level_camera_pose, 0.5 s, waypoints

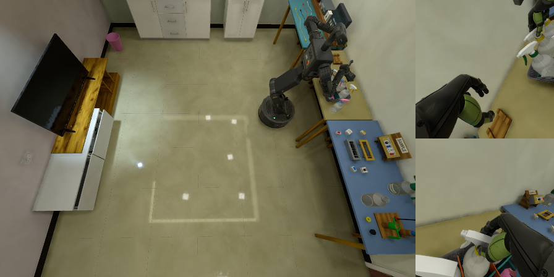R 1636 1518 1359, 43 88 20, 68 -17 -72, 15, tips 15 28 125, 25 58 126, 6 59 125, -10 43 56, -22 42 51. L 1568 1420 1729, 40 92 3, -81 34 49, 41, tips 15 -18 124, 24 -75 125, 6 -75 125, -10 -40 66, -21 -39 60. Base. Camera 2482, 2 93 38, 100 -2 0
R909879590543588520568483428015t500500500i500500500m500500500r500500500l500500500 L892855682540592503419534549041t500500500i500500500m500500500r500500500l500500500 B500500500

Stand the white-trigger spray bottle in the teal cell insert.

R909880590543588519567482428037t500493500i500513499m500512500r500498504l501498503 L892855682539592503419533549042
